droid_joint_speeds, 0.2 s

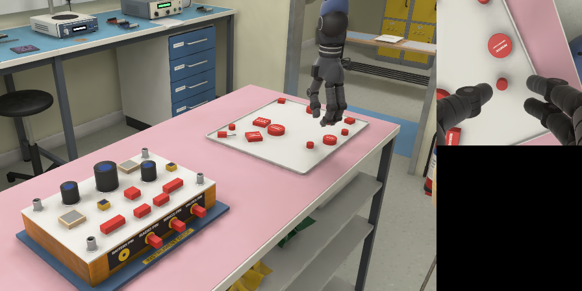R joints 100 70 -126 115 -64 -7 -16, 574 -498 110, -1 2 -100, -85 53 2, 39, tips 0 -32 176, 15 30 178, -15 30 178. Torso joints 899. Base. Camera 108 608 616, 54 -70 -46, -79 -61 0

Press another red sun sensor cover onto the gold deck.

[-0.24, 0.33, 0.31, -0.37, -0.13, 0.08, -1.04, 0.74, 0.000, 0.000, 0.000, 0.000, 0.000, 0.000, 0.000, 0.000, 0.000, 0.008, 0.000, 0.000, 0.00]
